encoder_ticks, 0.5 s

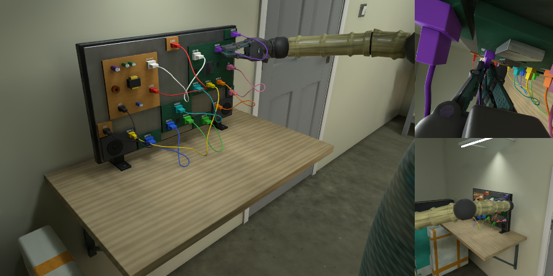R joints 118 46 55 76 29 -54 -12, 931 -207 345, 25 97 1, 1 0 -100, 9. Torso joints 549. Camera 14 575 589, 71 -54 -45, -60 -80 1
3385,2575,2672,2911,2374,1434,1915,9,549

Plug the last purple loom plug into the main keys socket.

3383,2571,2673,2905,2374,1426,1917,20,549
